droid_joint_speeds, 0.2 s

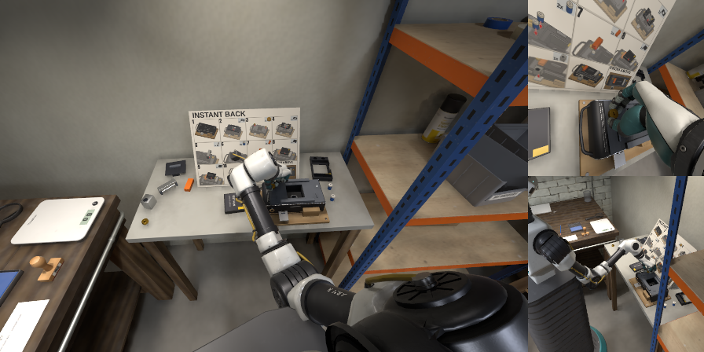R joints 23 -3 86 -32 -87 51, 529 -295 939, 1 1 -100, 57 -82 0, 13, tips 14 33 124, 24 61 125, 6 61 125, -10 42 57, -22 42 51. Torso joints 433. Base. Head -26 46. Camera 65 -37 1537, 63 -30 -72, -44 -90 0

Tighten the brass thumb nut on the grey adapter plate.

[0.55, -0.13, -0.99, -0.57, -0.79, 1.89, 1.00, 0.000, 0.000, 0.000, 0.000, 0.000, 0.000, 0.000, 0.000, 0.000, 0.000, 0.000, 0.000, 0.000, 0.000, 0.000, 0.000, 0.000, 0.000, 0.00, 0.00, 0.00]
